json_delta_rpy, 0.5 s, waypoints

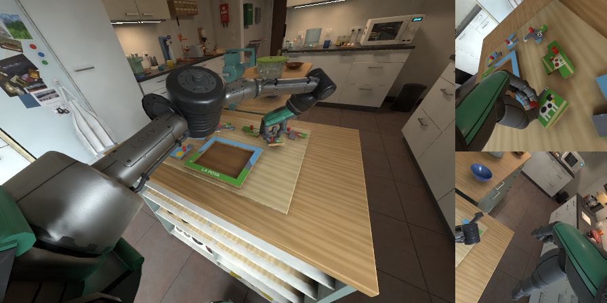R 565 -78 459, 0 0 -100, 100 0 0, 96, tips 15 -12 123, 21 106 124, 4 106 125, -13 107 122, -28 104 102. L 630 165 52, 0 -1 -100, 12 -99 0, 5, tips 15 -37 124, 24 -59 125, 6 -56 124, -10 -40 62, -21 -40 56. Base. Head 31 30. Camera 156 46 380, 64 44 -63, 50 -86 -9

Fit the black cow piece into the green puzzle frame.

{"right": {"position": {"x": -0.7, "y": 0.1, "z": 0.4}}, "left": {"position": {"x": -37.2, "y": 50.4, "z": 34.9}, "rotation": {"roll": 0.3, "pitch": -0.2, "yaw": -30.1}, "grip": 0.00, "thumb": {"thumb_x": 0.8, "thumb_y": -7.8, "thumb_z": -2.5}, "index": {"index_x": -1.0, "index_y": 5.1, "index_z": -1.5}, "middle": {"middle_x": -0.1, "middle_y": 2.7, "middle_z": -1.3}, "ring": {"ring_x": 0.1, "ring_y": -1.0, "ring_z": -4.5}, "little": {"little_x": 0.0, "little_y": -0.3, "little_z": -3.4}}, "base": {"forward": -0.2, "left": -0.2, "turn_left": 0.0}}
